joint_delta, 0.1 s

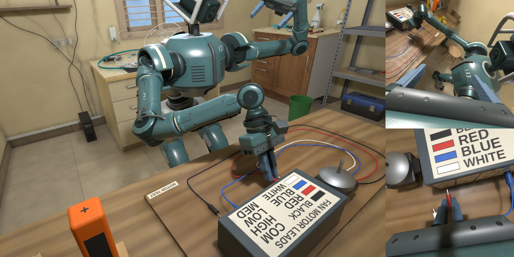R joints 66 30 -51 88 -131 96 42, 601 -188 62, 42 -1 -91, -1 -100 0, 10. L joints 87 65 -22 117 -33 90 13, 243 183 384, -1 -83 -56, -93 -20 31, 110. Torso joints 259. Base. Camera 867 -602 460, -72 49 -49, 58 81 -4

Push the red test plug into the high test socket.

R504495499487499496494490 B500500500
